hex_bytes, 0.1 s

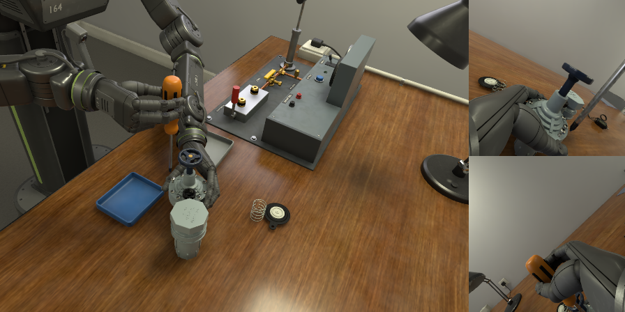R -56 303 456, 92 9 38, 39 -2 -92, 18, tips 12 25 104, 19 55 105, 5 55 105, -8 35 47, -18 35 43. L -32 496 430, -39 31 -87, -91 0 41, 72, tips 12 1 105, 18 -87 105, 3 -80 105, -11 -80 102, -23 -80 90. Camera 566, 8 67 74, 99 -12 0

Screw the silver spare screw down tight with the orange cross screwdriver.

800800800800800800F5F8008008008008008008008008008008008008008008008008008008008008004E28008008008008008008008008007FE815800800800800
